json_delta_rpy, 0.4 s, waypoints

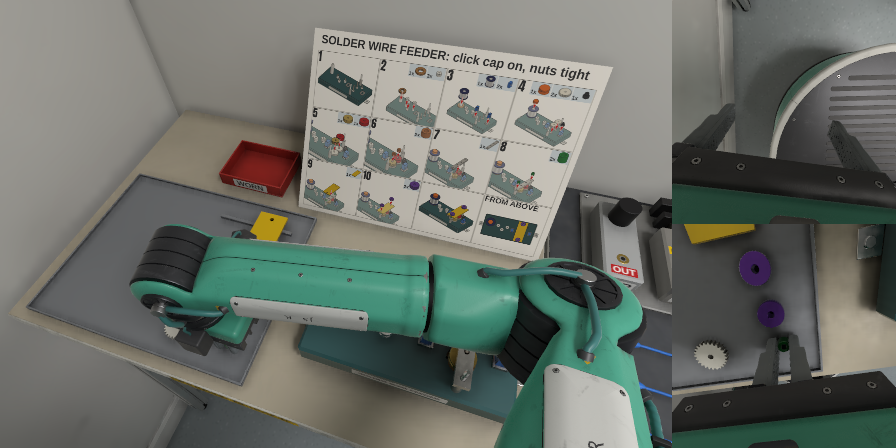R 422 29 878, 0 0 -100, -10 -100 0, 13. L 185 247 432, 16 -1 -99, -20 -98 -2, 110. Camera 262 -185 1434, 58 16 -80, 22 -97 -3

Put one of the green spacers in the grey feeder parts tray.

{"right": {"position": {"x": 0.1, "y": -0.3, "z": -0.8}, "grip": 0.22}, "left": {"position": {"x": 0.2, "y": -0.1, "z": 0.0}, "rotation": {"roll": 0.1, "pitch": 0.0, "yaw": -0.1}}}
